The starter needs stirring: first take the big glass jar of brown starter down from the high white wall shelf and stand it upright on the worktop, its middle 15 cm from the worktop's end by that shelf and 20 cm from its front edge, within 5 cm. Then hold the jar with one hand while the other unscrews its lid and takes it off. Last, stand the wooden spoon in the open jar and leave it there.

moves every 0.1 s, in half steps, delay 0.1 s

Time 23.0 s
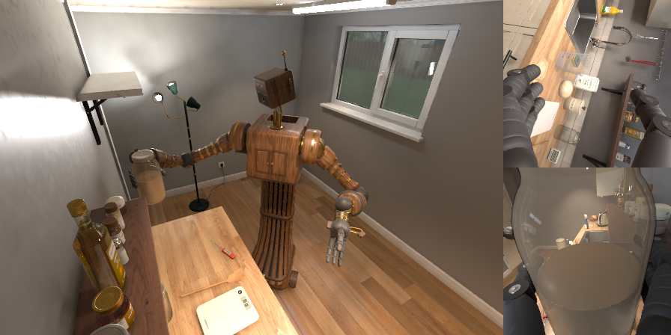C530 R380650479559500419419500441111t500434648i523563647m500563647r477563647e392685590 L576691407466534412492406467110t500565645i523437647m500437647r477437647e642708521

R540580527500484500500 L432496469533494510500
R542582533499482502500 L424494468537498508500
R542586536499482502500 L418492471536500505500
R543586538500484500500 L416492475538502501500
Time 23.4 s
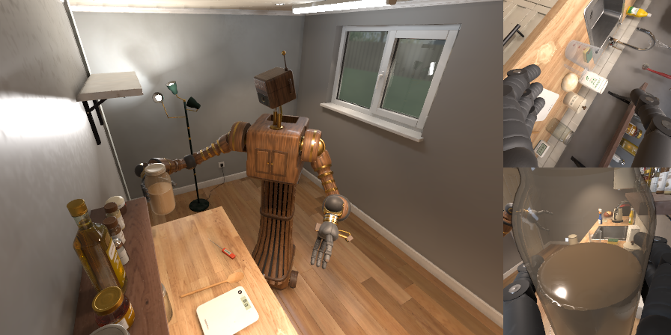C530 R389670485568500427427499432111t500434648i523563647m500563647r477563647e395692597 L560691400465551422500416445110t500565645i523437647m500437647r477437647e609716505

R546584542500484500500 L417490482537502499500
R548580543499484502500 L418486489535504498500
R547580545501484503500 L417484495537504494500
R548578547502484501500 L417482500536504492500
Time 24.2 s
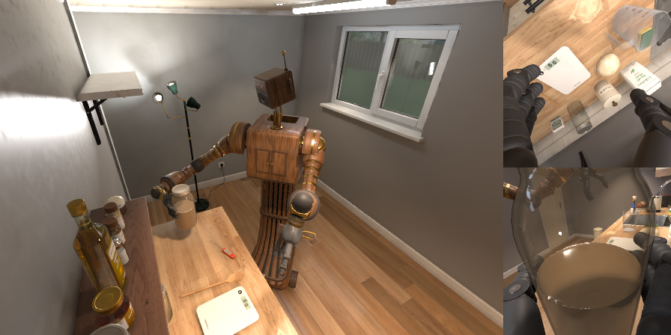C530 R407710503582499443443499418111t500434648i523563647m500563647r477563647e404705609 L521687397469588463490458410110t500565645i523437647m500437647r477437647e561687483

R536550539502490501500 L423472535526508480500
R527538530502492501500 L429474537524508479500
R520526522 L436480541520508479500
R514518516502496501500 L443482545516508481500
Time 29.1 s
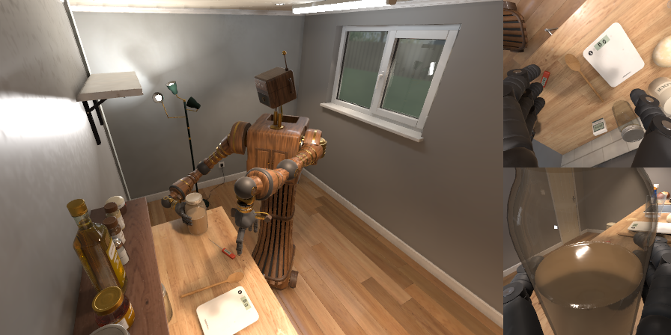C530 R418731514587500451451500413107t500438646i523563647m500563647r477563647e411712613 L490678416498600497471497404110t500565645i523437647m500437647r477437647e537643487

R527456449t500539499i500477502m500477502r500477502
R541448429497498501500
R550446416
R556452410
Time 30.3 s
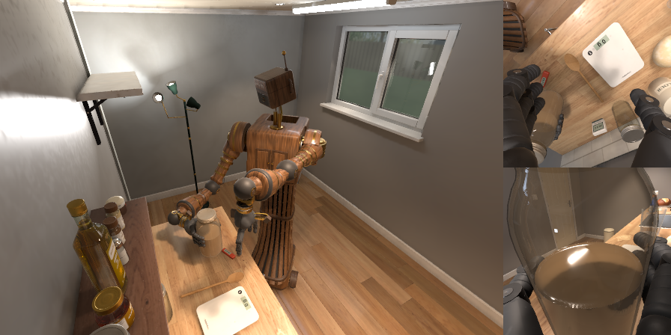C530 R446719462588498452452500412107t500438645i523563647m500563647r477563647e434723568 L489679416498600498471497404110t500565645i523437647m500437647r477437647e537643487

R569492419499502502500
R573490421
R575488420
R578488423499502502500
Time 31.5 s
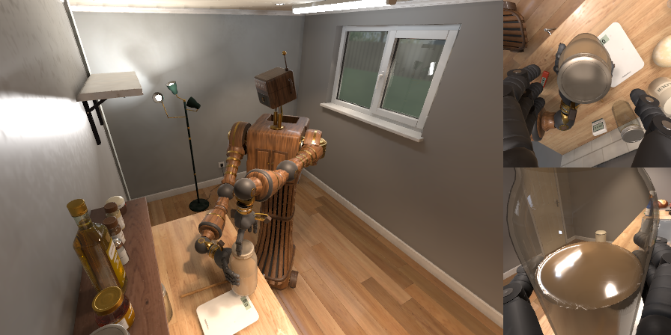C530 R489720415585500447447498415107t500438645i523563647m500563647r477563647e460703529 L489679415498600498471497404110t500565645i523437647m500437647r477437647e536643486

hold
hold
hold
hold
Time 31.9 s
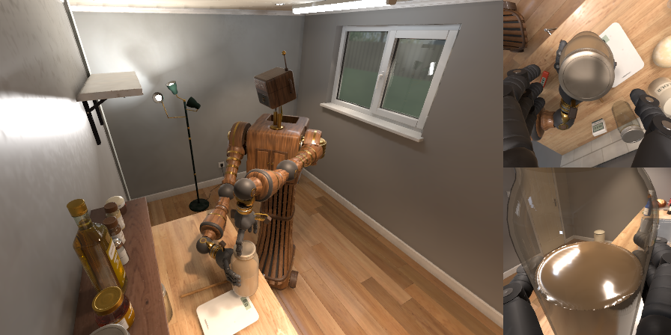C530 R490720414584500446446498416107t500438645i523563647m500563647r477563647e461703528 L489679415498600498471497404110t500565645i523437647m500437647r477437647e537643486

R499486506
R498484508
hold
hold
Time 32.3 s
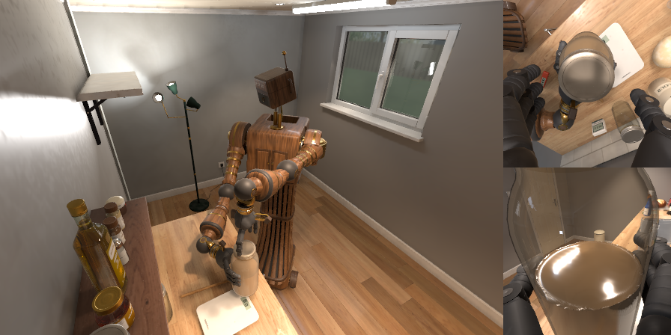C530 R490719414584500446446498416107t500438645i523563647m500563647r477563647e461704529 L489679415498600498471497404110t500565645i523437647m500437647r477437647e537643486

R503488504
hold
Lt500496500i500503500m500503500r500503500
L501506507t500495500i500504500m500504500r500504500
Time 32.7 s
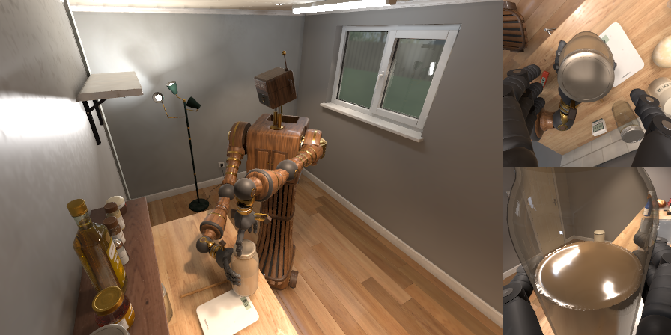C530 R490719414584500446446498416107t500438645i523563647m500563647r477563647e461704529 L489679415498600498471497404110t500565645i523437647m500437647r477437647e537643486

L501520507i500504500m500504500r500504500
L499532506t500493502i500503501m500503501r500503501
L499536506t500501500i500502500m500502500r500502500
L499534506t500493501i500504500m500504500r500504500
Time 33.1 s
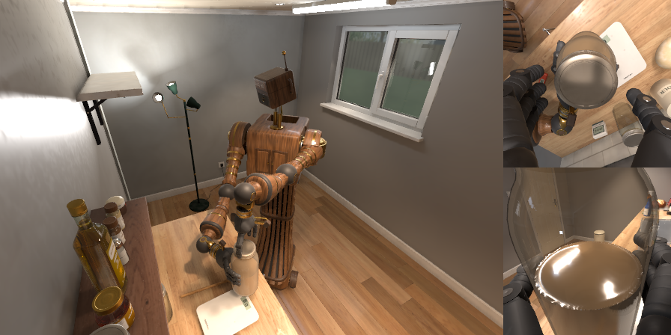C530 R490719415584500446446498416107t500438645i523563647m500563647r477563647e461704529 L489685415498600498471497404100t500559646i523441647m500441647r477441647e536648486

L498528508t500480501i500511501m500511501r500511501
L500512509t500497500i500501500m500501500r500501500
L501502507t500506498i500497499m500497499r500497499
L503496506t500510498i500494499m500494499r500494499
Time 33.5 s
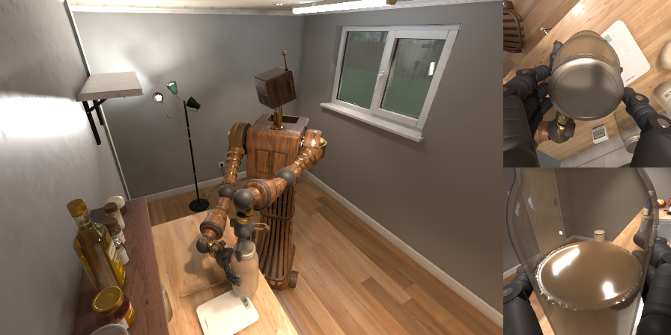C530 R490719414584500446446498416107t500438645i523563647m500563647r477563647e461704529 L488690415498600498471497404088t500552646i523447648m500446647r477447648e535654487

L504492509m500496499
L503492508t500503500
R500490504
R496492503 Lt500499500
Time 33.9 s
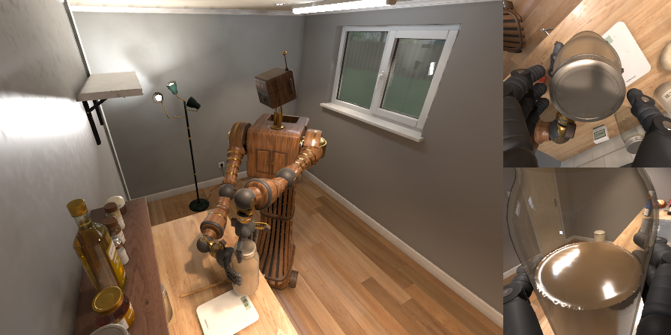C530 R490719415584500446446497416107t500438645i523563647m500563647r477563647e461704529 L489690416498600498471497404101t500560645i523442647m500442646r477442647e536654487

L498496504t500499500
hold
hold
R506486505 L505494507
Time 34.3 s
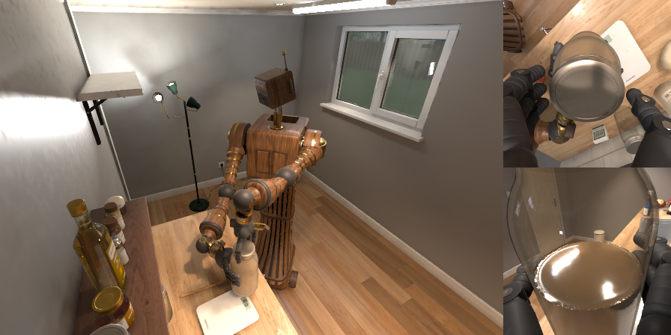C530 R489719414584500446446498416107t500438645i523563647m500563647r477563647e461704529 L488690415498600498471497404100t500559645i523442647m500442646r477442647e536653487

L505496507
R503490504 Lt500495500i500505500m500506500r500505500
hold
Li500505500m500506500r500505500
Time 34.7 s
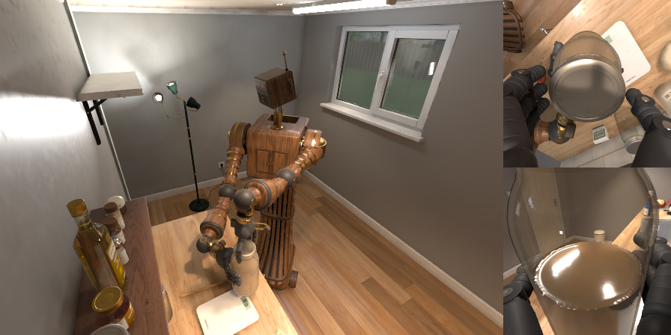C530 R490719414584500446446498416107t500438645i523563647m500563647r477563647e461704529 L489691416498600498471497404096t500558645i523444647m500444646r477444647e536654487

Li500505500m500506500r500505500
Lt500498500i500505500m500506500r500505500
Lt500498500i500505500m500506500r500505500
Lt500496500i500505500m500501500r500505500
Lt500496500i500505500r500505500
Lt500501500i500505500r500505500
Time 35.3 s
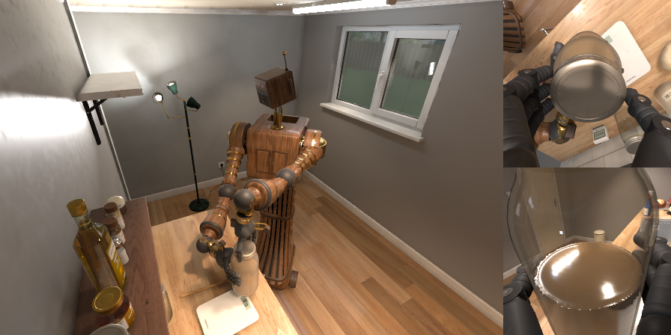C530 R490719414584500446446498416107t500438645i523563647m500563647r477563647e461704529 L489690416498600498471497404087t500554645i523452647m500450646r477452647e536654487

Lt500501500i500501500r500505500
Lr500505500
Lt500492500i500503500m500504501r500502500
Lt500477499i500510500m500511501r500509500
Lt500463495i500518498m500519499r500516498
Lt500459492i500522497m500522498r500521497
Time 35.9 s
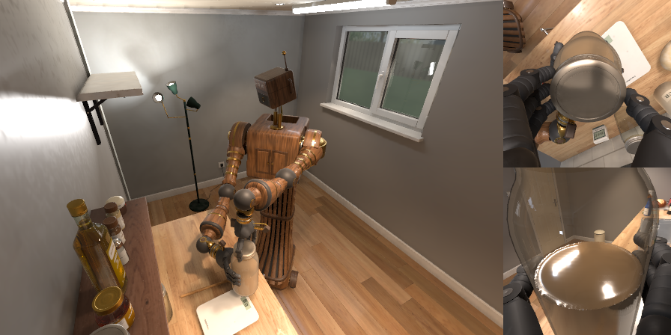C530 R490719414584500446446498416107t500438645i523563647m500563647r477563647e461704529 L489691416498600498471497404085t500552645i523455647m500450647r477457647e536654487

Lt500459492i500523497m500524498r500522497
Lr500522497
R502488505 L501494507m500524498
L503494506
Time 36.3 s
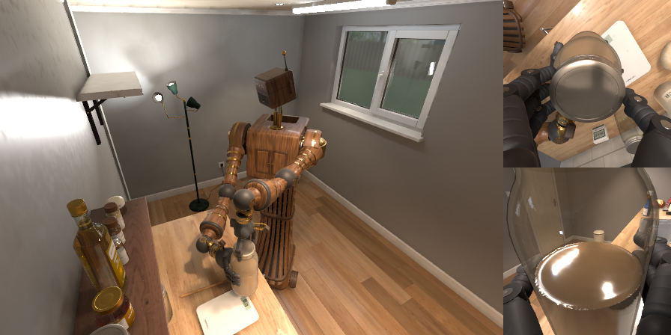C530 R490719415584500446446498416107t500438645i523563647m500563647r477563647e461704529 L488691416498600498471497404082t500550645i523456646m500451646r477457647e536654487

R503490504
hold
L502494505500500500500
R502488505 L502490505500498500500
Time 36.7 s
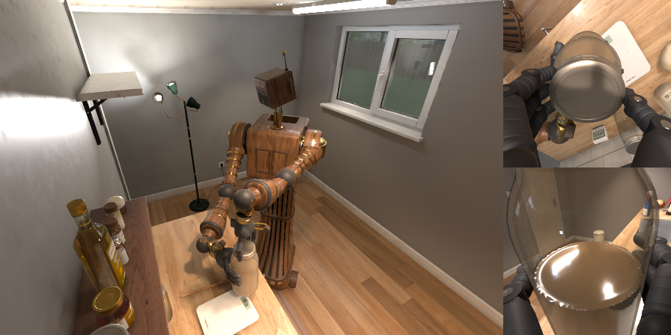C530 R490719414584500446446497416107t500438645i523563647m500563647r477563647e461704529 L489691416498600498471497404082t500550645i523456647m500451647r477457647e536654487

R502488505 L501488507499492502500
L499488506499480502500
L499490506500470500500
L500490504500460500500
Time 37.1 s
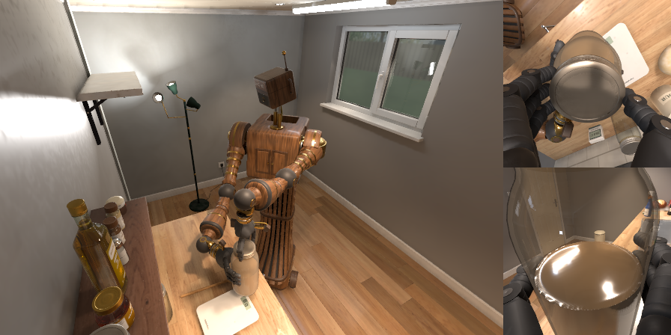C530 R490719415585500447447498415107t500438645i523563647m500563647r477563647e461703529 L489690416498600498478498402082t500550645i523456647m500451647r477457647e536653487

L502490505499454502500
L502490505499452502500
L502490505499452502500
L502490505499452502500
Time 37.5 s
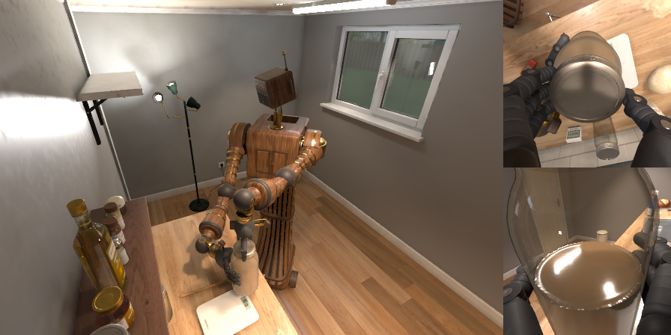C530 R490719415585500448448498415107t500438645i523563647m500563647r477563647e460702528 L489690416499600498506498400082t500550645i523456647m500451647r477457647e536653487

R501494503499504502500 L502492505499462502500
L502492505499480502500
hold
hold
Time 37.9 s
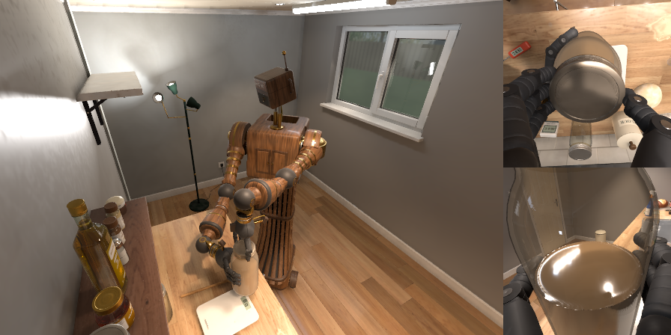C530 R490719415585500447447498415107t500438645i523563647m500563647r477563647e460703528 L489690416498600498531498405082t500550645i523456647m500451647r477457647e536654487

L501490507
L501490507500486500500
L501492507500460500500
L502492505500432500500
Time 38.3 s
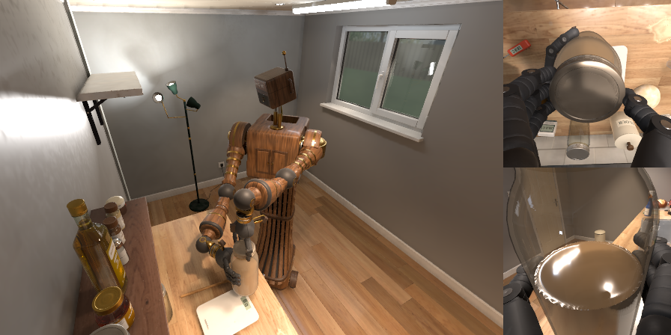C530 R490719415584500446446498416107t500438645i523563647m500563647r477563647e460703529 L489690416498600498536499407082t500550645i523456647m500451647r477457647e536653487

L503492506501412503500
L503490506501402503500
L504492509501398503500
L503488511501396503500
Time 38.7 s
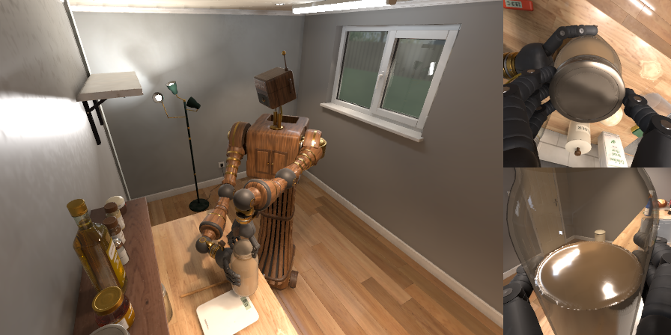C530 R490719414585500447447498415107t500438645i523563647m500563647r477563647e461703529 L489690415499600498583500444082t500550645i523456647m500451647r477457647e536654487

R502490505 L502490510501396503500
R498490504 L499492506501398503500
R497494501 L499494506501398503500
L499492506501398503500
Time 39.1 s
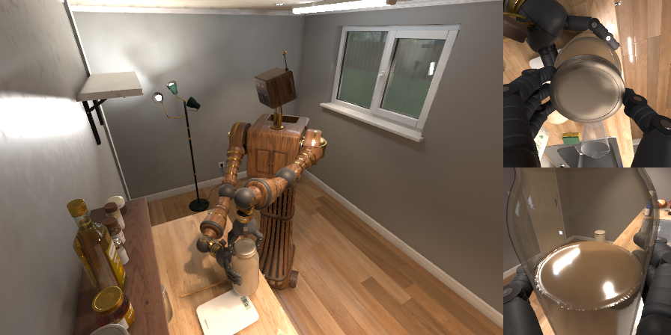C530 R490719415584500446446497416107t500438645i523563647m500563647r477563647e461704529 L489690416499600497598502519082t500550645i523456647m500451647r477457647e536654487

L503490508501398503500
L503488511501398503500
R503490506 L503490511501396503500
L503490508503396504500
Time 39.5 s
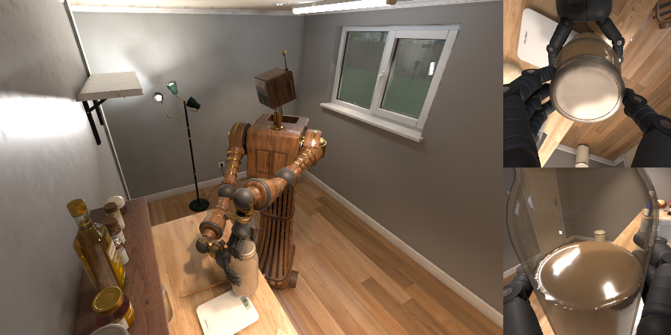C530 R490719415584500446446497416107t500438645i523563647m500563647r477563647e460703529 L489690416499600497557503582082t500550645i523456647m500451646r477457647e535654487

L501492507503398504500
L501490507501398503500
L500490509501398503500
R503490504 L500490509500398504500
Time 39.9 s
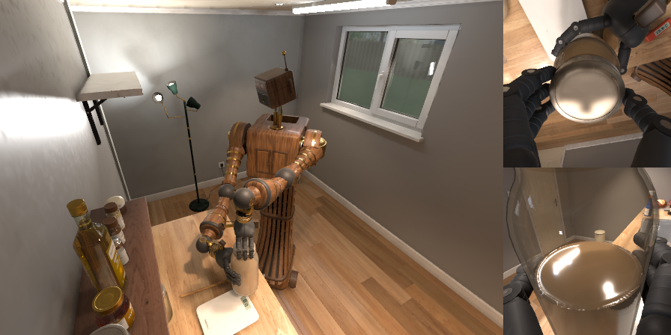C530 R490719415584500446446497416107t500438645i523563647m500563647r477563647e461704529 L489690416499600497483503598082t500550645i523456647m500451646r477457647e535654487

L500490509500396504500
L501490507503396504500
L501490507503406504500
L499492506501422503500
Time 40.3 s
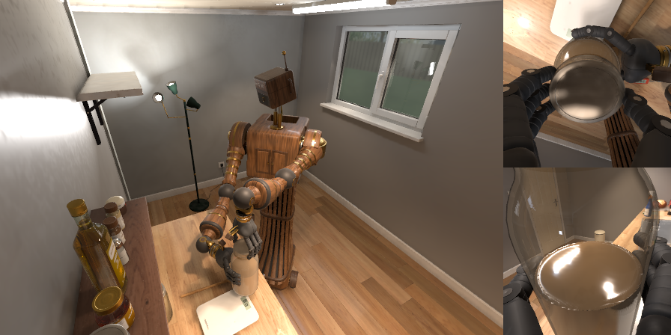C530 R490719415584500446446497416107t500438645i523563647m500563647r477563647e461704529 L489689416499600497418501558082t500550645i523456647m500451646r477457647e535653487

L499492506501448503500
L501490507499478502500
L503494508499494502500
hold
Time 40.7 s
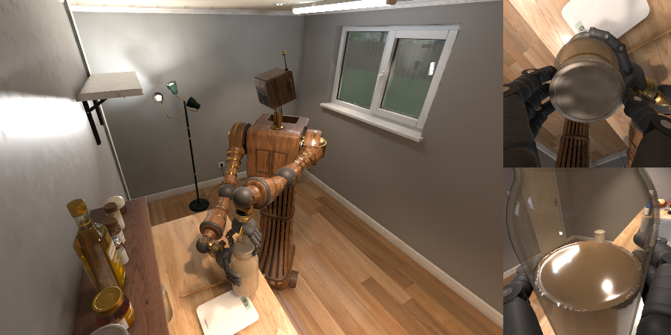C530 R490720415584500446446498416107t500438645i523563647m500563647r477563647e461704529 L488688416499600497402500521082t500550645i523456647m500451646r477457647e535653487

hold
L501494507
L501490507
L501486507
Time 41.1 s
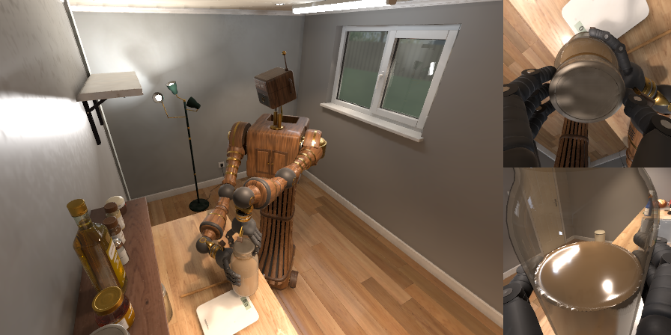C530 R490719415584500446446498416107t500438645i523563647m500563647r477563647e460703529 L488688416499600497402499521082t500550645i523456647m500451646r477457647e535653487

L503484506
hold
hold
hold
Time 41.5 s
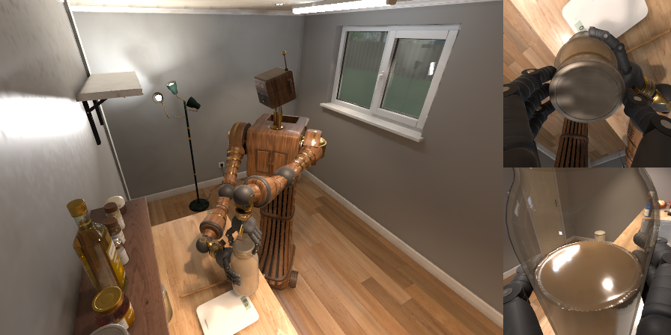C530 R490719415584500446446497416107t500438645i523563647m500563647r477563647e461703529 L488687416499600497402499521082t500550645i523456647m500451646r477457647e535652487

hold
hold
R497488505 L501494507
R497490505 L501490507
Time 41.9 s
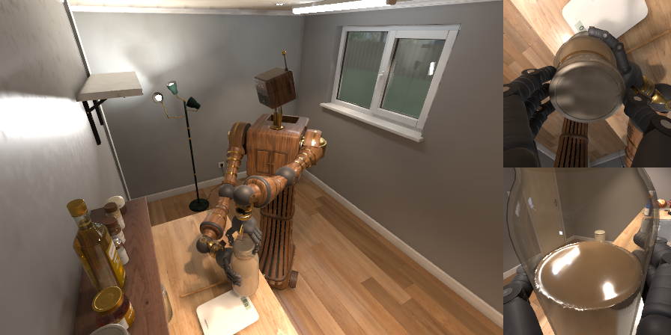C530 R490719414584500446446498416107t500438645i523563647m500563647r477563647e461703529 L488687416499600498402499520082t500550645i523456647m500451646r477457647e535652487

R500494504 L501482507
R496494512 L501478507
R488492523 L502476505
R473490543 L502482505
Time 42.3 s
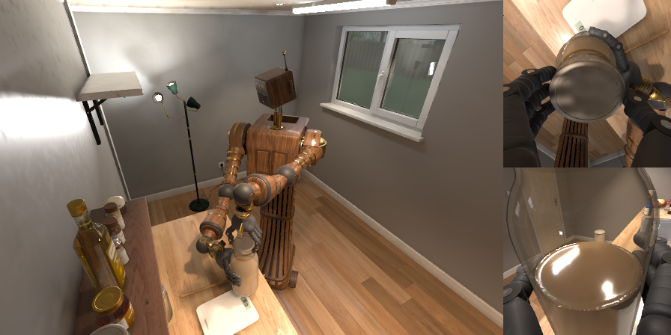C530 R490720415584500446446498416107t500438645i523563647m500563647r477563647e460704529 L488684416499600497402499520082t500550645i523456647m500451646r477457647e535650487

R459490562 L501488507
R447488576
R441486584500498500500
R439486588500496500500 L503504506500504500500
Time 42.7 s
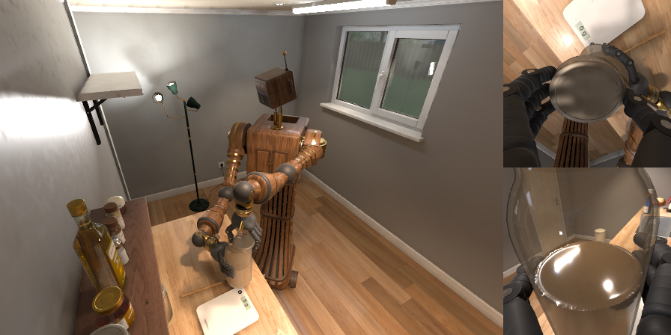C530 R481720427584501446446498416107t500438645i523563647m500563647r477563647e458716541 L488682416499600498402499520082t500550645i523456647m500451646r477457647e536647487

R439486588 L508516506500508500500
R439488588 L512534506500514500500
R439488588498498499500 L517554507500524500500
R437488587498496499500 L521568507500530500500
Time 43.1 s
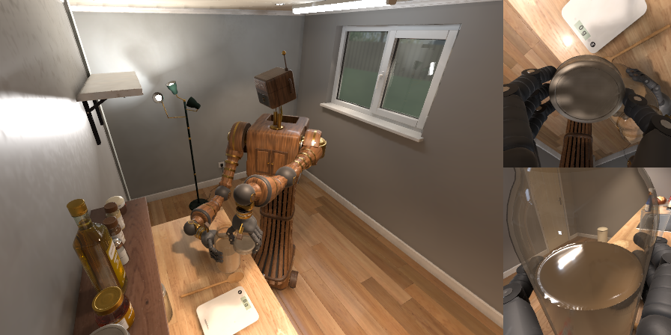C530 R467720445585501447447499415107t500438645i523563647m500563647r477563647e449725556 L489687417499600498404499527082t500550645i523456647m500451646r477457647e536653487

R437488587 L524576506499532497500
R439488588 L524580506499532497500
R439490588500498500500 L525580508500534500500
R438488589 L526578511500534500500
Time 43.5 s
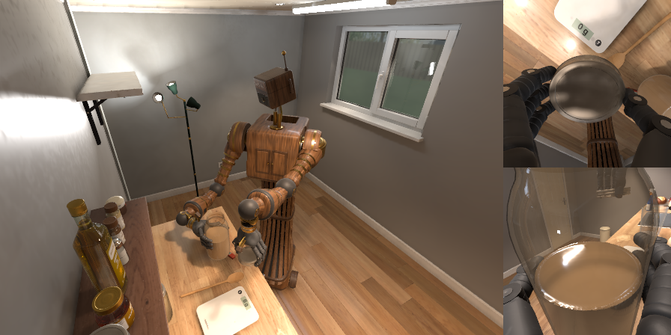C530 R453720464586500448448499414107t500438645i523563647m500563647r477563647e438728573 L494704416500600498413500549082t500550645i523456647m500451646r477457647e537670488

R438488589500498500500 L525578508500534500500
R437490587 L521580507501534498500
R435492586500498500500 L521582504501532498500
R435492586500496500500 L521582504500532500500
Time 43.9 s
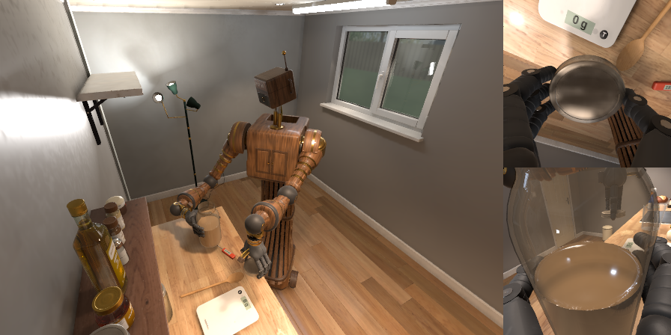C530 R440720483586500449449500414107t500438645i523563647m500563647r477563647e425724591 L499722418500600499428500570082t500550645i523456647m500451646r477457647e540683491

R437490587 L524582506500532500500
R439490588 L521578507500526500500
R441492587500498500500 L515572506500514500500
R448502574 L509562505
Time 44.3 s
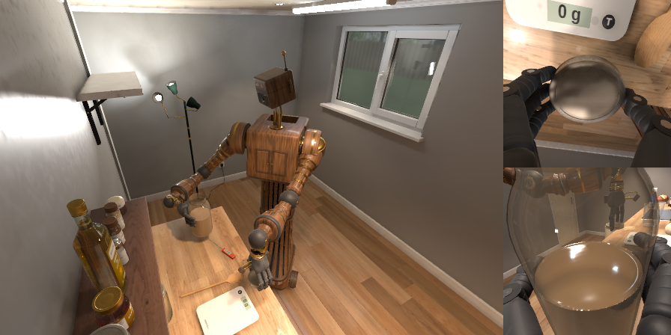C530 R426720502587500450450500413107t500438645i523563647m500563647r477563647e412714608 L503741418500600500446500584082t500550645i523456647m500451646r477457647e544691493

R461520554 L504552502499502502500
R479532532 L502542501
R494534512 L504530500
R501528503 L504516500
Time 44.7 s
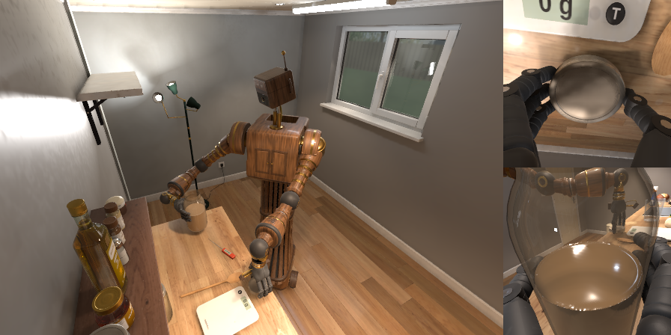C530 R417725514587500451451500413107t500438645i523563647m500563647r477563647e408709616 L503754419500600501449500586082t500550645i523456647m500451646r477457647e545692494

R504518502 L504504502
R503506504
R503498504 L503496504
hold
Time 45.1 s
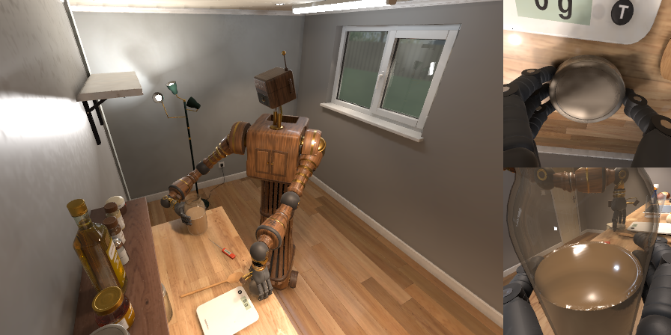C530 R417731514587499451451500413107t500438645i523563647m500563647r477563647e411712613 L503756418500600500448500586082t500550645i523456647m500451646r477457647e545692494

hold
hold
hold
hold
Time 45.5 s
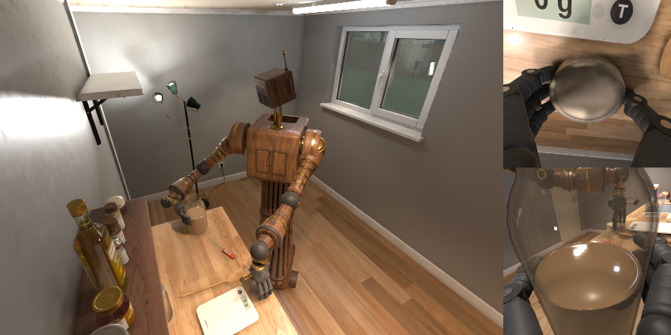C530 R417731514587500451451500413107t500438645i523563647m500563647r477563647e411712613 L503756418500600500448500586082t500550645i523456647m500451646r477457647e545692494

L503494504
L504494505
hold
R502492501 L504496502
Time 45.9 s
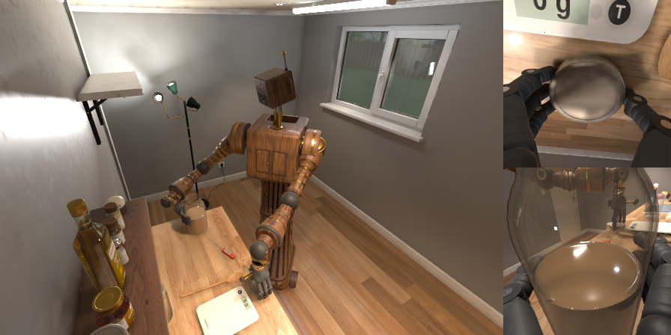C530 R417731514587500451451500413107t500438645i523563647m500563647r477563647e411712614 L503756419500600500449500586082t500550645i523456647m500451646r477457647e545693494

L504496500
R502498501t500534501i500483502r500484502
Rt500530503i500490502m500482503r500490502
Rt500513504i500503500m500493503r500503500
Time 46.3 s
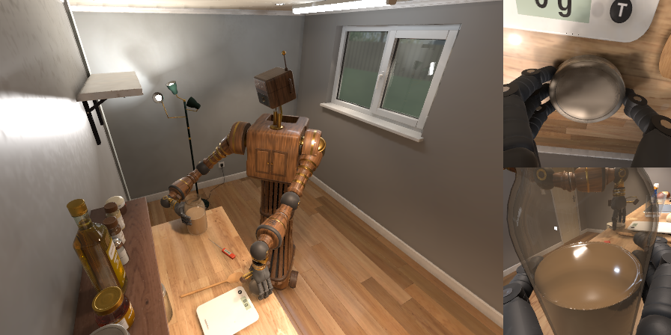C530 R417731514587500451451500413107t500438645i523563647m500563647r477563647e411712613 L504756419500600500448500586082t500550645i523456647m500451646r477457647e545693494

Rt500497503i500525493m500504502r500524493
R502498501500500500500t500491501i500531488m500505501r500530488
Rt500490500i500529486m500506500r500529486
Rt500494499i500518488m500505499r500519488
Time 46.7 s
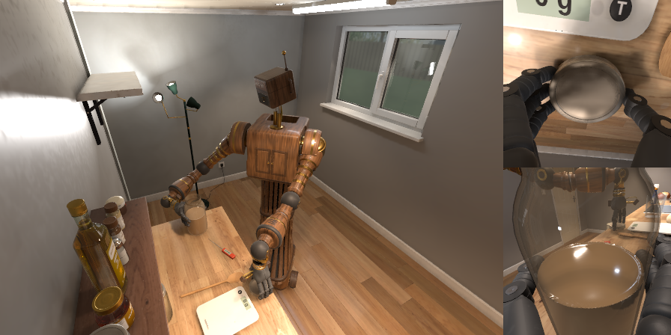C530 R417731514587500452452500413118t500434647i523584642m500570647r477583642e411712613 L504755419500600500448500586082t500550645i523456647m500451646r477457647e545693494

Rt500495498r500511492
Rt500495498i500505496
R496500503t500501499m500496500 Lt500469496i500517499m500518499r500517498
R483498511t500511499m500488500 L500502500t500489500i500506500m500506500r500506500
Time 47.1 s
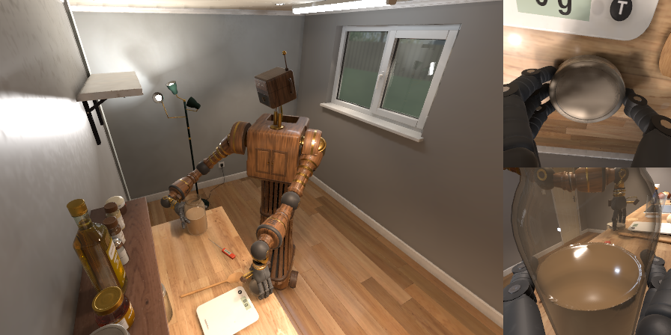C530 R417731514587500452452500413126t500426646i523601630m500574646r477602629e411712613 L504756419500600500448500586082t500550645i523456647m500451646r477457647e545693494

R465494520m500488500 L500504500t500501500i500499500m500499500r500499500
R446492530t500510499m500489499 Lt500502500i500498500m500498500r500498500
R431486538t500507499m500502500 Lt500503500i500497500m500497500r500497500
R425464531505498503500t500506500 Lt500503500i500496500m500496500r500496500
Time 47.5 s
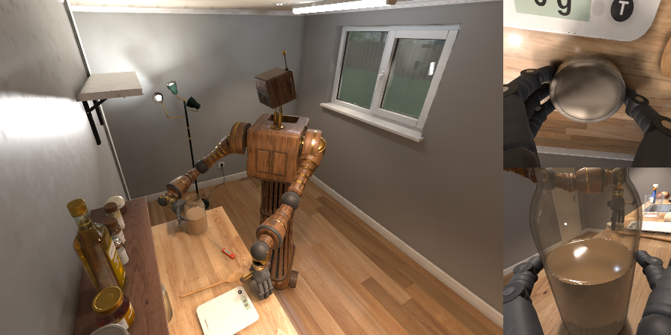C530 R410730518587500451451500413109t500437645i523603629m500564646r477603629e408709613 L504756419500600500448500586086t500553644i523454647m500449646r477455647e545693494

R428440517512494506500t500506500 L499496502t500509500i500487500m500490500r500486500
R439418500519494507500t500506500 L500484500t500507500i500489500m500493500r500488500
R451404486524494506500t500507500 L503466499t500504500i500493500m500498500r500492500
R466398474529496506500t500506500 L504444500498500499500m500501500
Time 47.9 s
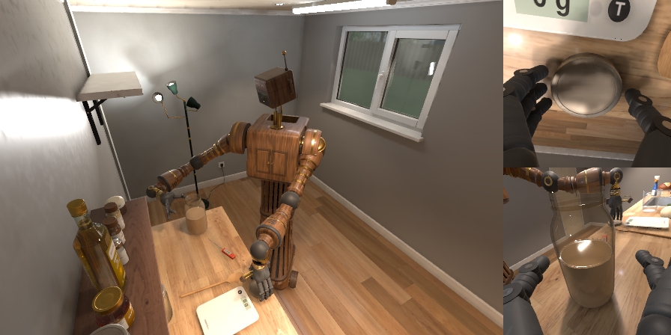C530 R394719522589507454454506412107t500444645i523603629m500568646r477603629e400699611 L504755419500600500448500586101t500559645i523444647m500441647r477444647e545693494

R480400465530498507500t500505500 L509428500497500501500
R498408456527500505500 L524426501492500503500
R511416449526502502500 L540434501485500503500
R520424440524504501500t500502500 L554440496480500508500
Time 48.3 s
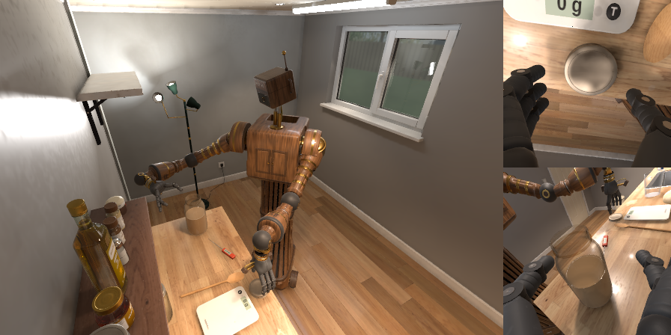C530 R389698515589520459455523414101t500449645i523603629m500568646r477603629e395692602 L506741419499600496448503586100t500559645i523442647m500442647r477442647e546696496

R529430432524508501500t500503500 L566442494475500509500
R538432427523508503500t500495501m500493502 L575444494471500508500
R543432426523510503500t500507501i500498502m500473504r500498502 L579442496471500508500
R549434424521512502500t500499500i500500499m500493500r500499500 L581438497470500509500
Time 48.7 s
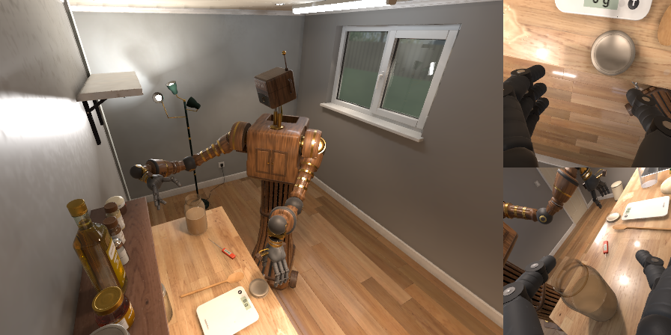C530 R395682500587529460451539422099t500450645i523603629m500567647r477603629e395691587 L520728417492597477448515584100t500560645i523442647m500442647r477442647e553709502

R553438419521514504500t500504499m500493498 L583438496470500509500
R554442418520516506500t500502499i500501499m500497497r500501499 L580442494470500509500
R554444418520518506500t500503499m500492499 L575446494472500510500
R556446419520520506500t500505496m500489496 L561454496478500509500
